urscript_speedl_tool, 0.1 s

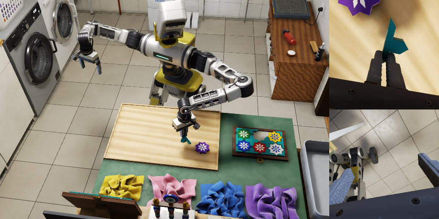R -461 1218 1502, 0 100 0, -87 0 49, 110. L 54 1334 1098, -1 100 0, -87 -1 -49, 9. Base. Camera 1413, -2 72 69, 100 3 0

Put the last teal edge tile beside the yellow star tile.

speedl(in_tool([0.000, 0.000, 0.000, 0.00, 0.00, 0.00]), a=5) # right
rq_move(0) # right
speedl(in_tool([0.102, -0.208, -0.001, 0.00, 0.01, -0.47]), a=5) # left
rq_move(255) # left
set_base([0.000, 0.000, 0.00])
